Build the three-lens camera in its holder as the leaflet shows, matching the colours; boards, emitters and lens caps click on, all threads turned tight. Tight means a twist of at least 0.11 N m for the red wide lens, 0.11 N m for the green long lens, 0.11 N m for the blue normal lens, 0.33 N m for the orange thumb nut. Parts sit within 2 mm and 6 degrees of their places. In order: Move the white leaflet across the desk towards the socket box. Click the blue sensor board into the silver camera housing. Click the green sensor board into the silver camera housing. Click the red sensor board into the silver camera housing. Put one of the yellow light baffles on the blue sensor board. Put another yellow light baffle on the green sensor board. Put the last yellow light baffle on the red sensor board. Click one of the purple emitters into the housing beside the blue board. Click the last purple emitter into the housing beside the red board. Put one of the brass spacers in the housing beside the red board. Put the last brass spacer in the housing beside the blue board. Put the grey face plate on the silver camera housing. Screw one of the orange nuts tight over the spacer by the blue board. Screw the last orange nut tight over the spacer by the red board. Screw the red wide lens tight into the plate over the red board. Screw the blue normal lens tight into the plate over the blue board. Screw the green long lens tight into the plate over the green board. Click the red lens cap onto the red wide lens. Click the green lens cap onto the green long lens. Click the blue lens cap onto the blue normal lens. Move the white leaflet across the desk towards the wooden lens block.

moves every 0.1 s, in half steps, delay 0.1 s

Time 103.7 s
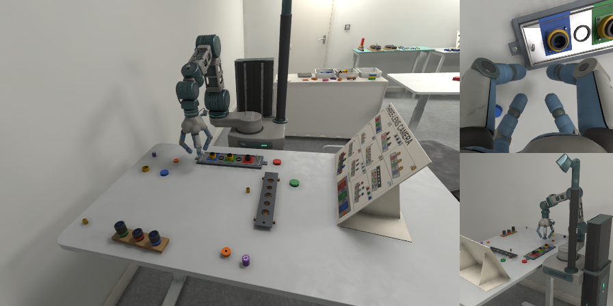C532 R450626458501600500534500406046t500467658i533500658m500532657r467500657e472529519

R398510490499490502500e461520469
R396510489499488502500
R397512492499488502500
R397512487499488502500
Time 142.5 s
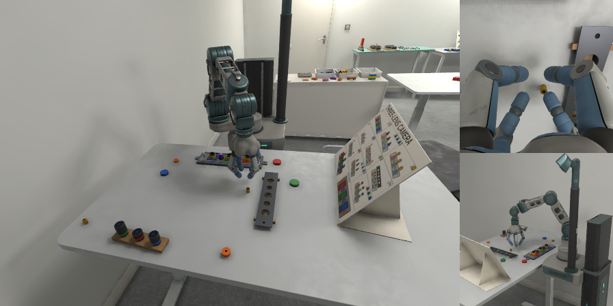C532 R507630415500600501553501416037t500472657i528500657m500528657r471500657e488538479

R506506466
R503504477
hold
hold
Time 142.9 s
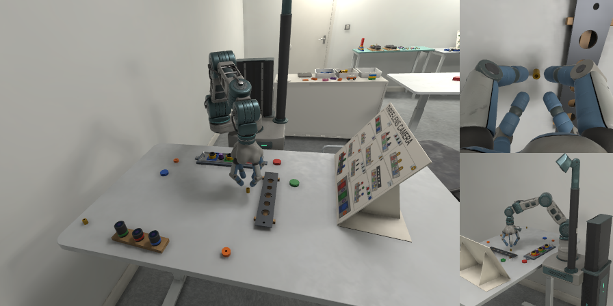C532 R508631407500600500554501416037t500472657i528500657m500528657r471500657e489541472

hold
R502516501
R500532500
R500540500
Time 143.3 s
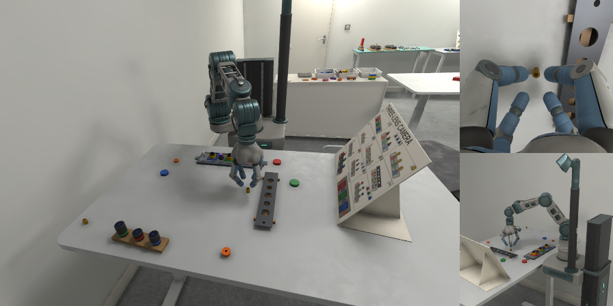C532 R508632406500600500553500415037t500472657i528500657m500528657r471500657e490542471

R499540502
R499532502
R500520500
hold
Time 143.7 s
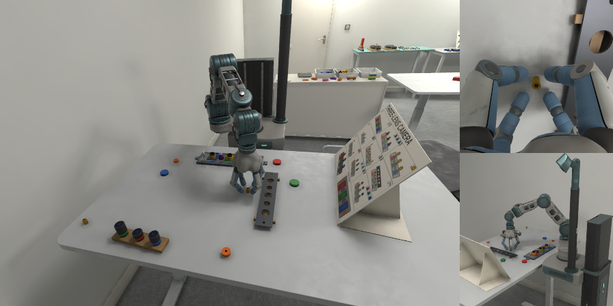C532 R508641406500600500553500415037t500472657i528500657m500528657r471500657e490544469

hold
R500500500
hold
Rt500506500i495500500m500495500r506500500
Rt500512500i489500500m500488500r512500500
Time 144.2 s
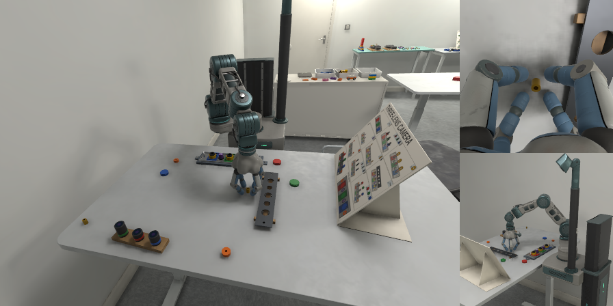C532 R508642406500600500553500415037t500472658i528500657m500528657r471500657e490544469

Rt500512500i489500500r512500500
Rt500511500i488500500m500488500r512500500
Rt500506500i495500500m500495500r505500500
Ri495500500m500495500r504500500
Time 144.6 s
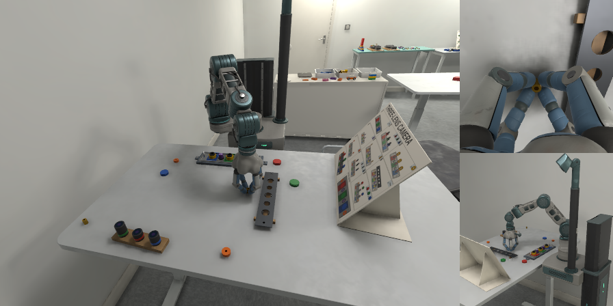C532 R508641407500600500553500415010t500486658i515500658m500516658r485500658e490544469

Rt500504497i495500497m500494496r506500496
Rt500508495i488500494m500487493r513500493
R500498500t500510494i486500491m500484491r515500491
R500480500t500511494i485500491m500483490r516500491
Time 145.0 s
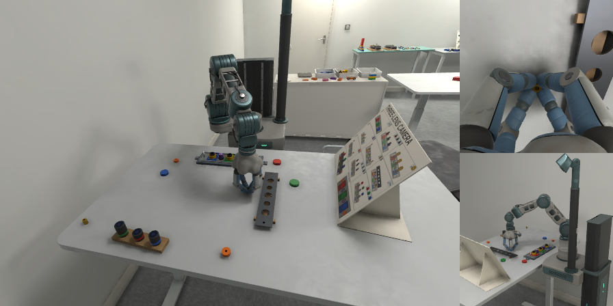C532 R508642407500600500553500415008t500487657i514500657m500514657r486500657e490544469

R502464505i485500491
R510458534m500483490r516500491
R519460564
R524466588e494470578
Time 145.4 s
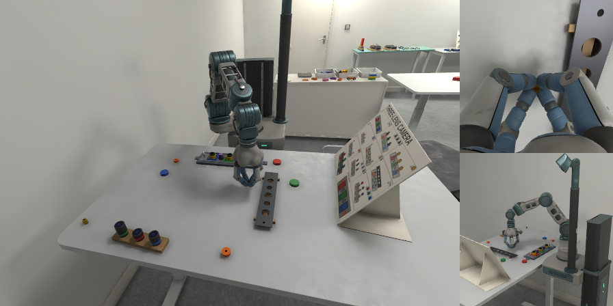C532 R509634411500600500553500415007t500488657i513500656m500514657r487500657e490541473

R527474600e492474586
R530480604
R530480604
R530482599
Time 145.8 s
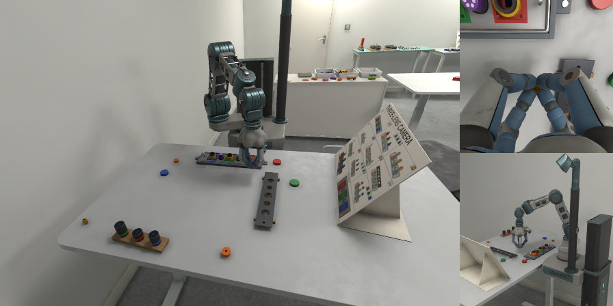C532 R516628435499600499553499415007t500488657i513500656m500514657r487500657e488533495

R526482593
R522484576
R518488560
R512494540
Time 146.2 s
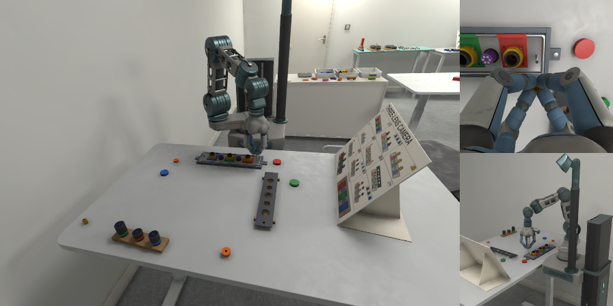C532 R520625450499600499553499415007t500488657i513500656m500514657r487500657e485530505

R507496525
R504498512
hold
hold
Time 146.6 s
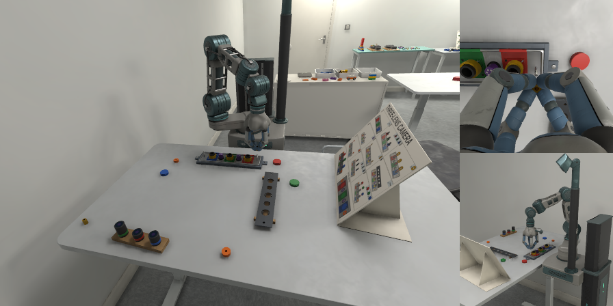C532 R521625455499600500554500416007t500488657i513500656m500514657r487500657e484529509

hold
R500512500
R499524502
R497528501
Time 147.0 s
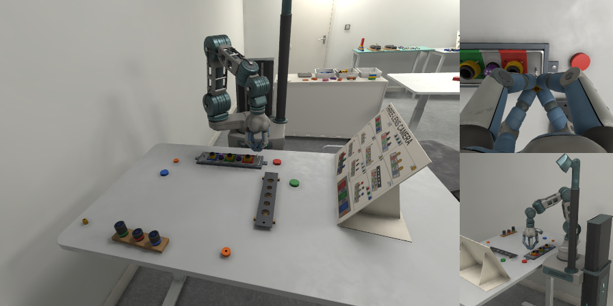C532 R521626455500600500553500415007t500488657i513500656m500514657r487500657e484529508

R498522499
R500516500
R500512500
hold
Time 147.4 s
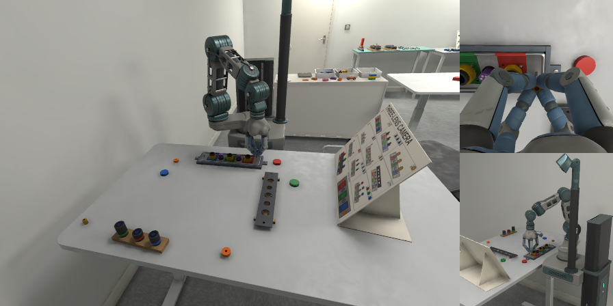C532 R521631455500600500553500415007t500488657i513500656m500514657r487500657e485530507

hold
hold
R500512500
R500524500
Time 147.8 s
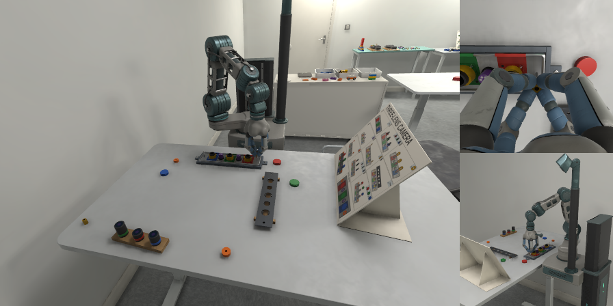C532 R521632455500600500553500415007t500488657i513500656m500514657r487500657e485530506

R500530500
R500528500
R500520500
R500512500
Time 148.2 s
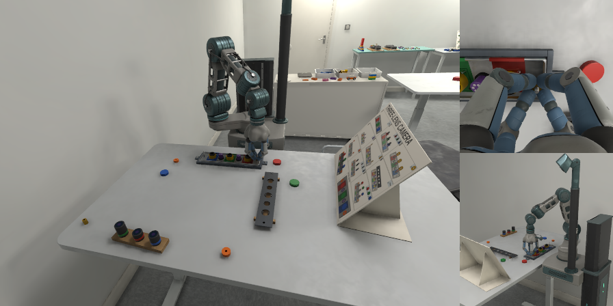C532 R521638455500600500553500415007t500488657i513500656m500514657r487500657e487531504

R500506500
hold
hold
Rt500505497i493500496m500491495r508500495
R499500502t500501500i501500500m500500501r501500500
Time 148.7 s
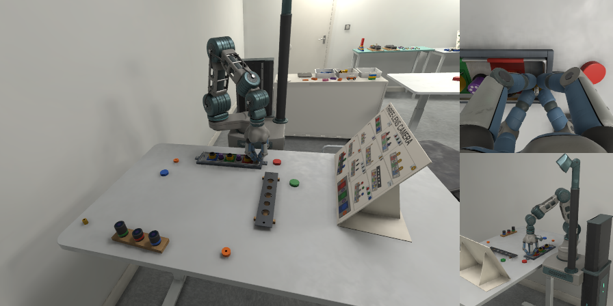C532 R521638455500600500553500415007t500487657i513500656m500514657r487500657e488531503

R500498500t500498500i502500500m500502500r498500500
R500494500t500496500i504500500m500504500r496500500
R500480500t500489500i510500500m500511500r489500500
R498462499500504500500t500487500i512500500m500513500r488500500
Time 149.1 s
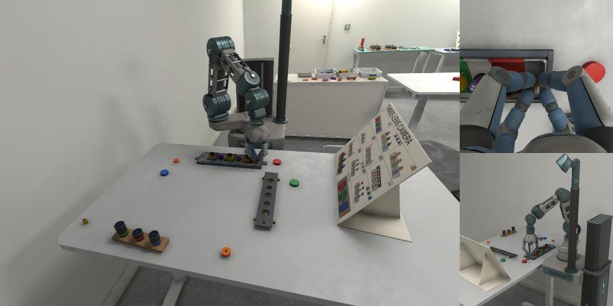C532 R521637455500600500553500415014t500484657i517500657m500517657r483500657e487531504

R482448490498514499500t500491500i509500500m500509500
R461446479496526500500m500504500
R437462469491540501500i501500500
R420484462489552500500
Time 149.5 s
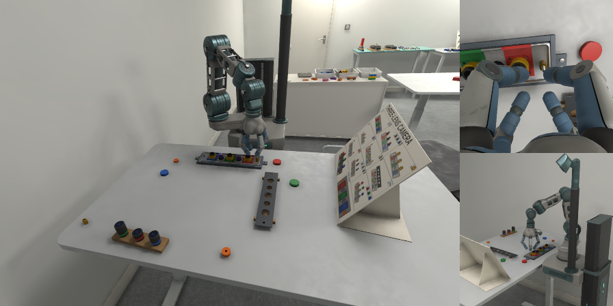C532 R515627452500600497541498409036t500473657i527500657m500528657r473500657e483529509

R414498457489558500500
R415500456489558500500
R415500456487558501500
R416500458487558501500
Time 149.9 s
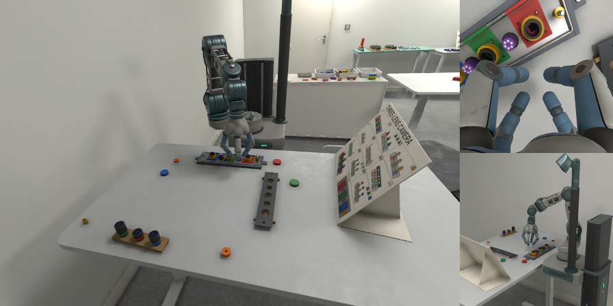C532 R497626443498599490500490401036t500473657i527500657m500528657r472500657e480529511

R414500457486558498500
R415500456486558498500e495510491
R415500456486556498500
R416500458486556498500
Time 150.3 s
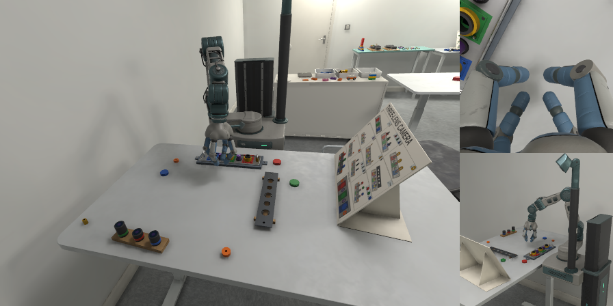C532 R479626433493598482458481411036t500473657i527500657m500528657r472500657e478530510

R416500456484556498500
R416500456484556498500
R416500458482556497500
R415500456481556494500
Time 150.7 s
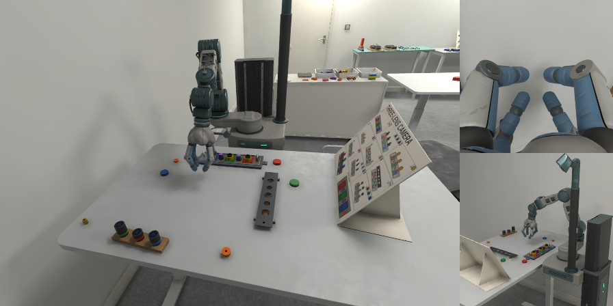C532 R460626424486596476426474438036t500473657i527500657m500528657r472500657e476533505

R415500456481556494500
R416500456481554494500
R416500456481554494500
R416500456479554493500
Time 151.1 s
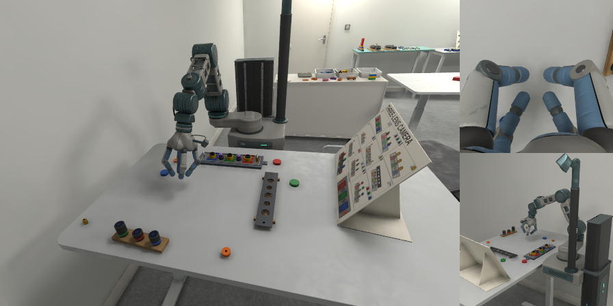C532 R442626414480593470406473478036t500473657i527500657m500528657r472500657e471536498

R416500456477554493500e474528470
R416500456477552493500
R416500458475552492500
R415500454474552489500
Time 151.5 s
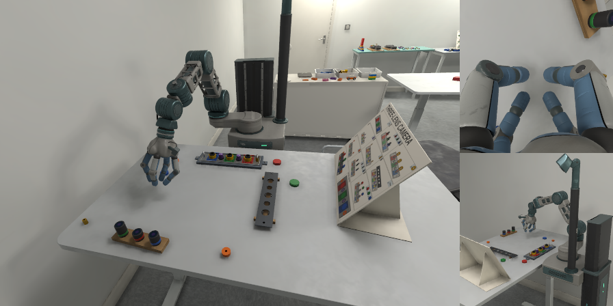C532 R421626403472589465405480525036t500473657i527500657m500528657r472500657e463542489

R417500455474550489500
R416500456474550489500
R416500456472550488500
R415500454472550488500
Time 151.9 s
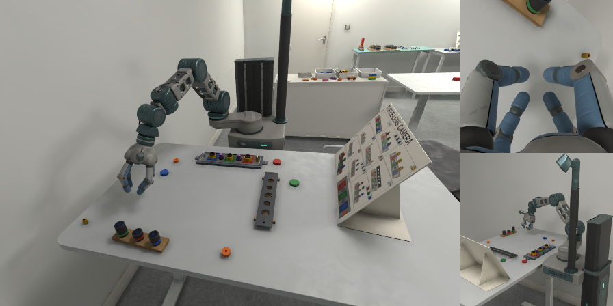C532 R405626395467586461418494557036t500473657i527500657m500528657r472500657e458547483

R417500455470548488500
R419502455469548487500
R416500456469548487500
R417500455469546487500e465554459
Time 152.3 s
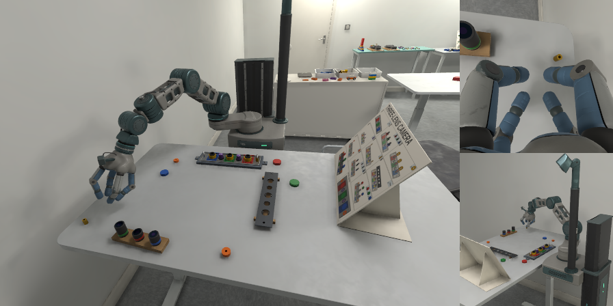C532 R387626386460581457445517582036t500473657i527500657m500528657r472500657e450555474

R422502454469542487500
R427500461470540488500
R440500466473532491500
R454500470479524493500
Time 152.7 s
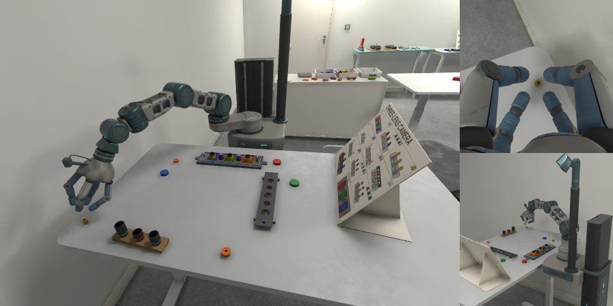C532 R370626377454576454475539589036t500473657i527500657m500528657r472500657e443566465

R469500481487516495500
R482500486493510497500
R494500493496504500500
R499498497497502501500
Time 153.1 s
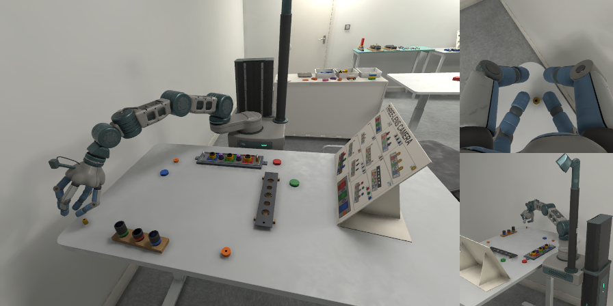C532 R363626373452574452487548587036t500473657i527500657m500528657r472500657e440573460

hold
hold
hold
hold
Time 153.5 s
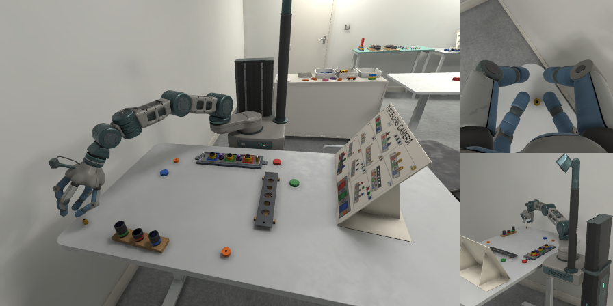C532 R363626373452573452487548587036t500473657i527500657m500528657r472500657e440573460

R501514503
R505530504
R506542507
R506544507
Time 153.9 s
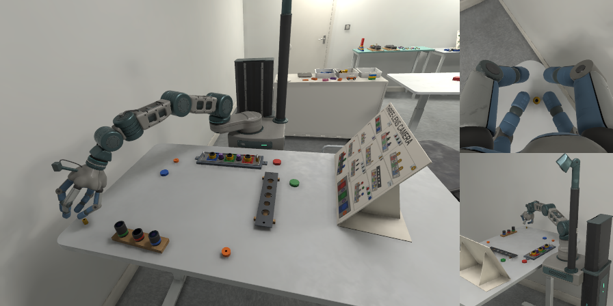C532 R364630374452573452487548587036t500473657i527500657m500528657r472500657e440573460

R502540505
R502532501
R500524500
R502516501
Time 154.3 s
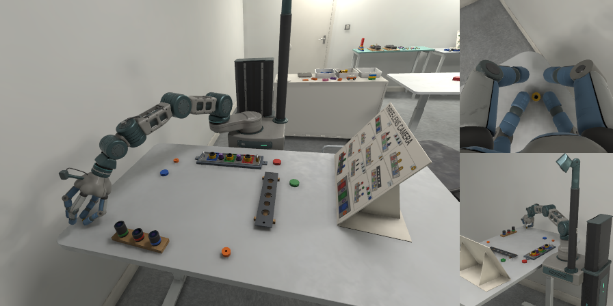C532 R365638374452573452487548587036t500473657i527500657m500528657r472500657e440575461

R500508500
R500502500
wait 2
Ri500500501m500496501r504500501
hold
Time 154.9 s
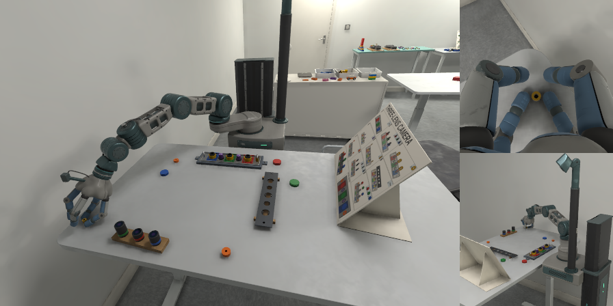C532 R365640374452573452487548587036t500473657i527500657m500527657r472500657e440576461

hold
Rm500496500r504500500
Rm500496500r504500500
Rm500495500r505500500
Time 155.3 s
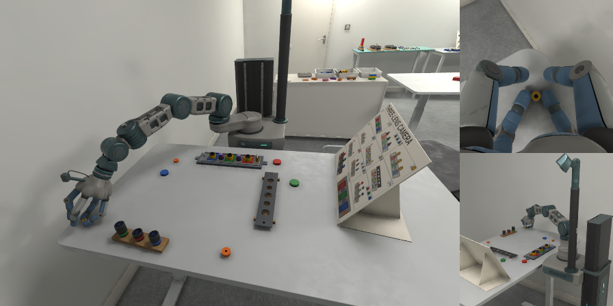C532 R365640374452573452487548587032t500473657i527500658m500523658r477500658e440576461

Rm500495500r505500500
Rm500494499r505500499
Rm500493498r506500498
Rm500491496r508500497
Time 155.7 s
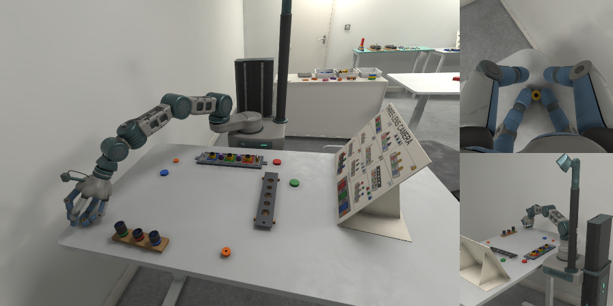C532 R365640374452573452487548587028t500473657i527500658m500520659r479500659e440576461

Rr509500496
Rm500493497
R502498501
R510492508e504492512
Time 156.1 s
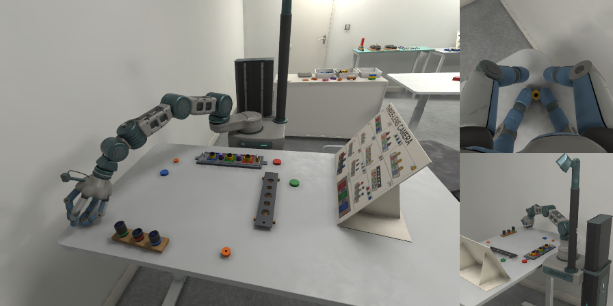C532 R365640374452573452487548587027t500473657i527500658m500519658r480500659e440576461

R519486521e508478527
R538488540
R555496555
R566500565
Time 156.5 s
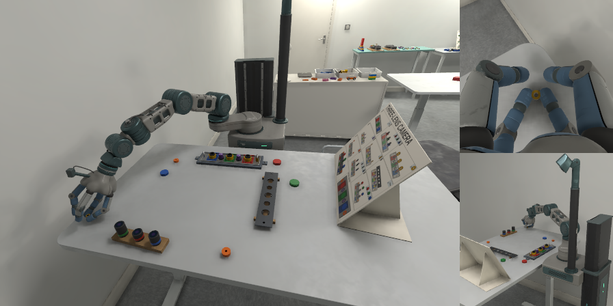C532 R369638379451573452487548587027t500473657i527500658m500519659r480500658e442571466

R569500568
R569502568
R569502568
R564502564
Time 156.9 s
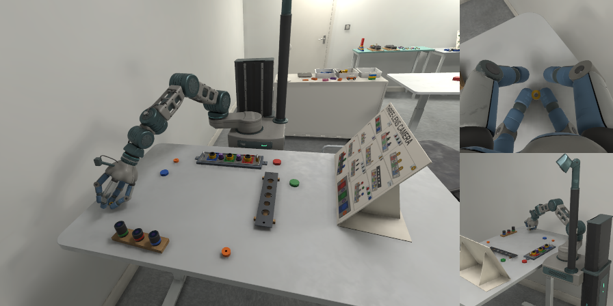C532 R383638393451573452487549586027t500473657i527500658m500519659r480500658e449558479

R559502557
R546504545
R534506532
R519510517e510498513
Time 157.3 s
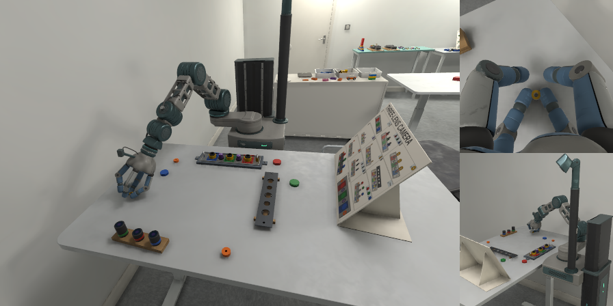C532 R395638405451573452487549586027t500473657i527500658m500519659r480500658e456550489

R508512508e503506503
R499508502e499508502
Re499506502
hold
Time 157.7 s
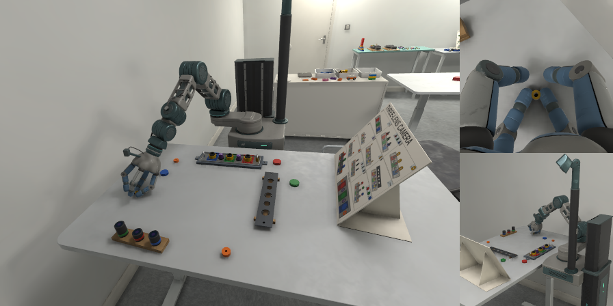C532 R398640408452573452487548587027t500473657i527500658m500519659r480500658e457551491

hold
hold
hold
R502498501m500495498r506500497
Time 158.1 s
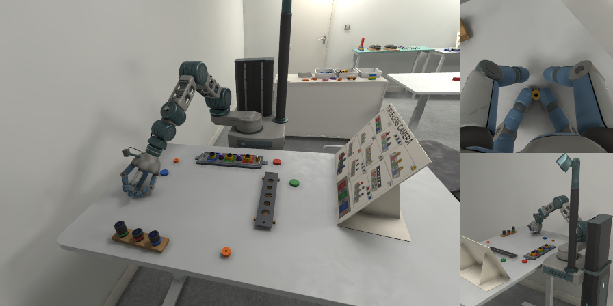C532 R398640408452573452487548587027t500473657i527500658m500519659r480500658e457551491

R500496500m500498499r502500499
R500496500t500499500i501500500m500501500r499500500
R500494500t500496500i504500500m500503500r497500500
R500482500t500495500i505500500m500505500r495500500
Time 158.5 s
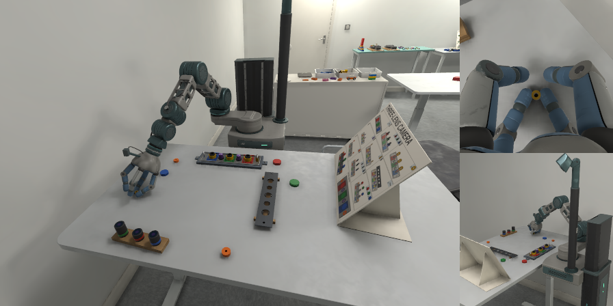C532 R398639408452573452487548587030t500472657i528500658m500521659r479500659e457551491

R500466500t500499500i502500500
R500456500509496495500m500507499r493500499
R500458500519492491500m500507499r494500499
R499472497530486486500m500505499
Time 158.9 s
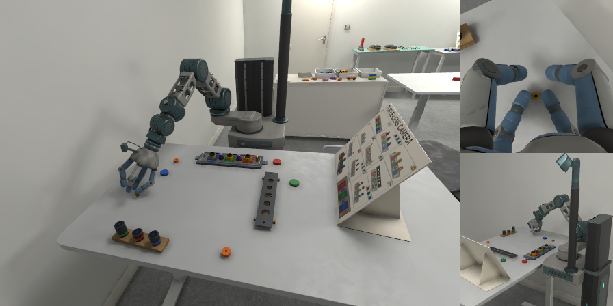C532 R398632408454576454486545588038t500470657i531500658m500527658r473500658e457547493

R499490497536482482500
R499498497537480479500
R499500497535478478500
R499502497533478477500
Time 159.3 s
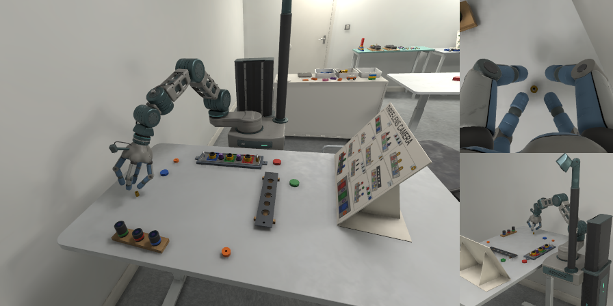C532 R398630408468589468480526594041t500470657i530500658m500530658r469500658e454548487

R498502499532478476500r501500500
R498502499530480476500
R498502499526482478500
R501502498520484482500
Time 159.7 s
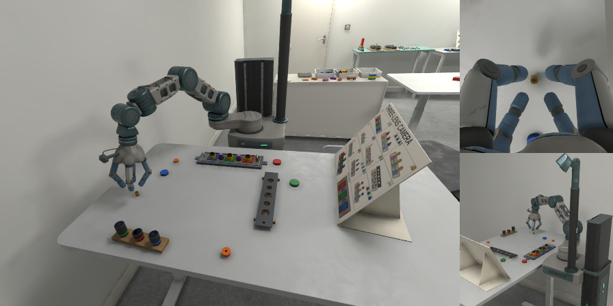C532 R399631408488598487467509594041t500470657i530500658m500530658r470500658e447554476

R501502498517488485500
R499502502511492489500
R500502500507496494500
hold
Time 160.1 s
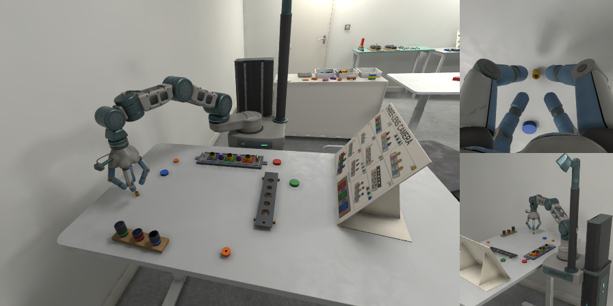C532 R399631408499600499459501591041t500470657i530500658m500530658r470500658e443561467

hold
hold
hold
R500516500
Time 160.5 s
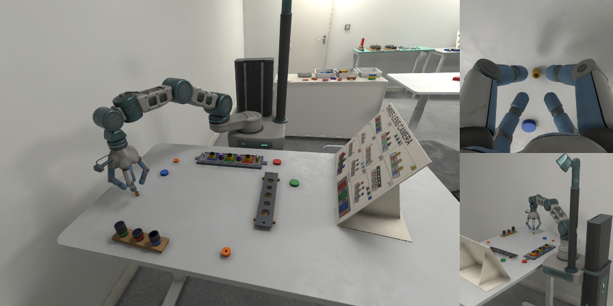C532 R399631409500600500458500591041t500470657i530500658m500530658r470500658e442562466

R500532500
R500542500
R500540500e497518503
R502532501
